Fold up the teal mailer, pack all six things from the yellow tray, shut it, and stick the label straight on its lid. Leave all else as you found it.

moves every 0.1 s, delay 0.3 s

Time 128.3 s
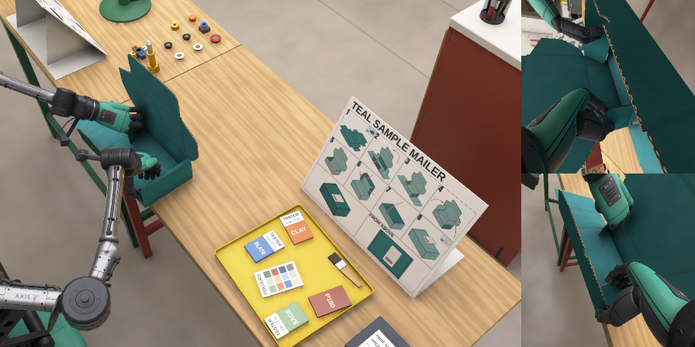C552 R421790466498599489515511598061t515509624i521585625m504585625r488585622l473587610e414756365 L409792524532571563412498547000t514461624i520449625m505450624r487452622l472451609e294744528

R508505498502482501500t500501500i500499500m500499500r500499500l499502499
R507506500503482501500
R507506501504482502500t500504500i500497500m500497500r500501500l500500499e500502503 Lt504472487i499518492r501504498l495498501
R507506502504482503500t500504500m500499500r500499500l500499499
R506506503504482503500t501508500i500496500m500498500r500499500l500497499
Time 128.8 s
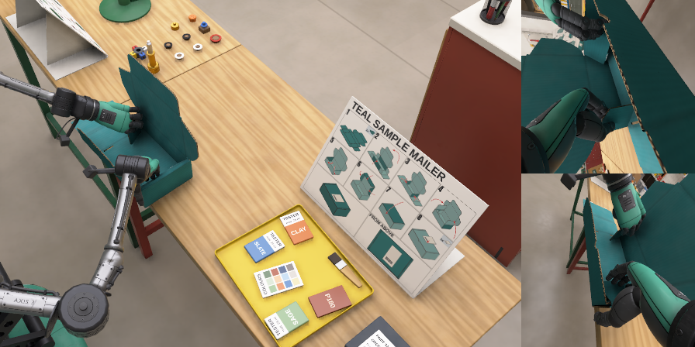C552 R424792463501600493484507599066t515506624i521587625m504587625r487591621l473587610e413758363 L409792524532571563412498547000t514461624i520449625m505450624r487452622l472451609e294744528

R506506504503482504500r500499500
R505506504503482505500r500499500
R504505505502482504500t500502500r500499500l499501499
R504505506501484503500t500505500i500496500m500495500l499497500
R503505506500487503500r500499500l500496500
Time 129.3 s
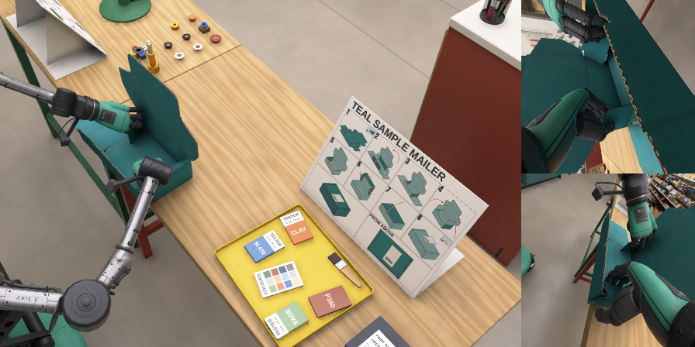C552 R426794464496600500452498588055t515514624i521583625m504586625r487589621l473582610e413760370 L409792524532571563412498547000t514461624i520449626m505450624r487452622l472451609e294744528

R503505504499490503500t500505500i500495500m500495500r500499500l500496500
R502506502499493503500t500504500i499495500m500496500r500499500l500496500
R502508500499496502500t500504500m500496500r500499500l500496500
R502509499t500505499i500496500m500496500r500499500l500496500
R503509499499500500500t500506499i500496500m500496500r500499500l500497500
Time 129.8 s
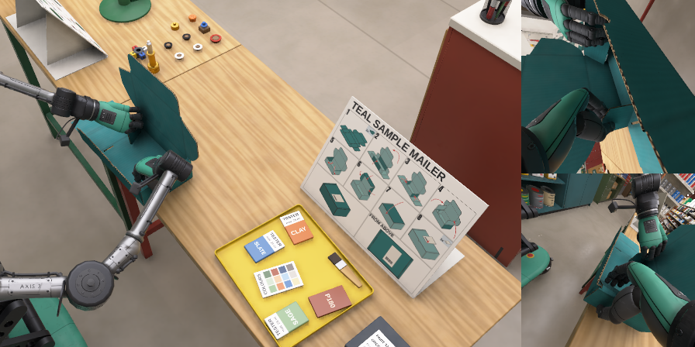C552 R427796467490599500432493573046t516519624i521579625m504581625r487588621l473579609e412760380 L409792524532571563412498547000t514461624i520449626m505450624r487452622l472451609e294744528

R504507499t500507498i500494499m500496499r500498500l500497500
R503504499t500507499i500494499m500496499l500497500
R503503499t500508499i500494499m500496499l500497500
R503503499t500507499i500494499r500498500
R503503499t500508499i500493499m500497500l500498500
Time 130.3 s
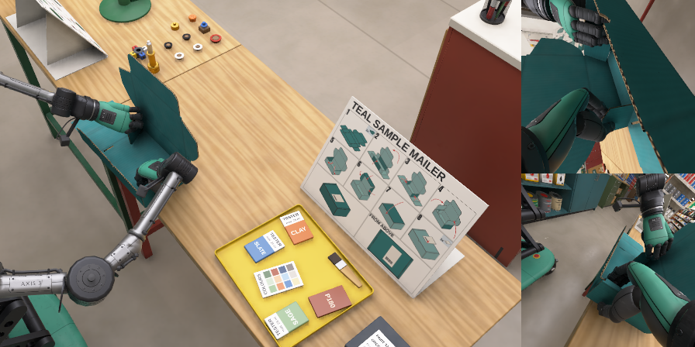C552 R428799466488599499430493571034t516525623i521574625m504575625r488586621l472574609e412761381 L409792524532571563412498547000t514461624i520449626m505450624r487452622l472451609e294744528

R503502499t500508498i500492499m500496500r500498500l500498500
R503501499t500509498i500492499m500496500r500498500l500498500
R503501499t500509498i499491499m500496500r500498500l500497500
R503500499t500510497i499490498m500496499r500497500l500497500
R503500499t501511497i499488498m500495499l500497500
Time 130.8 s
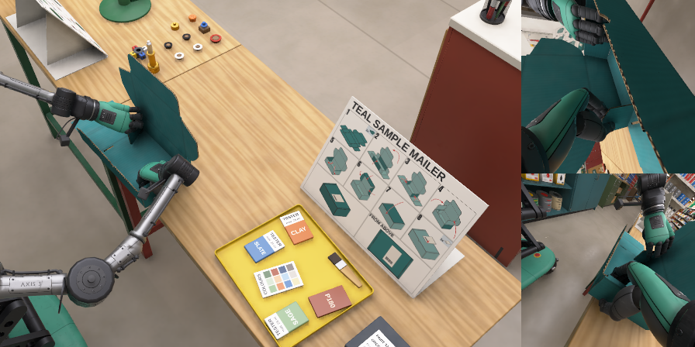C552 R429800465489599499431493572023t516532623i521569625m504570625r488584621l472570609e412761380 L409792524532571563412498547000t514461624i520449626m505450624r487452622l472451609e294744528

R503500498t501512496i500487497m500494498r500497500
R503499498t502513496m500494498r500497500l500498500
Rt502514496i500486496m500493498r500497500
Rt502514495m500493498r500497500l500498500
R500500501t502511497i500489497r500497500
